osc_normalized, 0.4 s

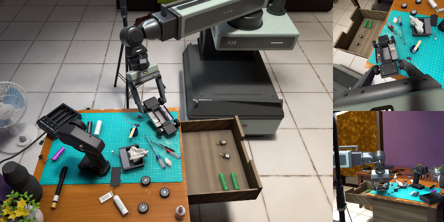R 457 -402 462, 40 26 -88, 55 -84 1, 87. Camera 1148 -354 1176, -68 0 -74, 0 100 0

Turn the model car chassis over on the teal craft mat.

[0.081, 0.051, -0.130, -0.209, 0.322, -0.001, -0.49]
